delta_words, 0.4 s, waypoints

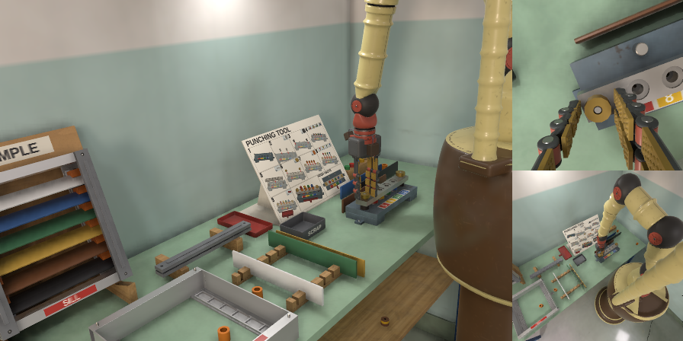R 304 563 1356, 1 100 -1, 88 0 47, 40. Base. Camera 1483, -2 33 94, 100 7 0

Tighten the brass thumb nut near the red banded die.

R right 0 tipaway 0 close 40 B500500500
